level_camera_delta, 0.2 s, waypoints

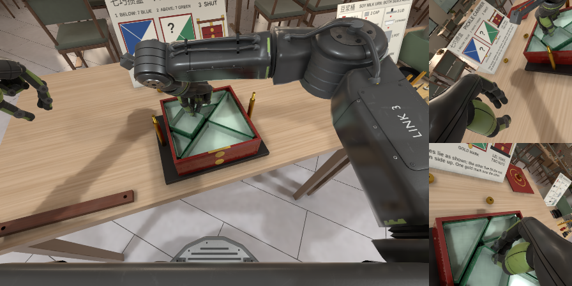R -59 393 389, 3 100 -6, 50 3 86, 0, tips 15 39 124, 25 52 126, 7 53 125, -10 43 56, -22 42 51. L -365 276 276, 0 100 0, -37 0 -93, 19, tips 15 -30 124, 24 -64 125, 7 -64 126, -10 -40 66, -22 -39 60. Base. Head 0 55. Camera 499, 0 82 57, 100 0 0

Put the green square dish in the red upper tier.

R500505500t502519493i497491497m499492496r500500500l500500500 L500500500500500500499t500500500i500500500m500499500r500500500l501500500 B500500500
